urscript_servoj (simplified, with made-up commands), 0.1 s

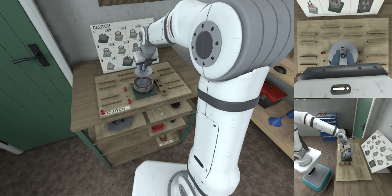R joints -23 15 102 3 39 -8, 585 235 148, 35 19 -91, 48 -88 0, 20. Torso joints 401. Camera 1 158 569, 65 6 -76, 10 -100 0
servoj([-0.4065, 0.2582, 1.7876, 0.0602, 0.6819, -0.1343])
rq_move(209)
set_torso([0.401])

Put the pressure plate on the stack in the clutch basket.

servoj([-0.4392, 0.2031, 1.8821, 0.0043, 0.6417, -0.0114])
rq_move(232)
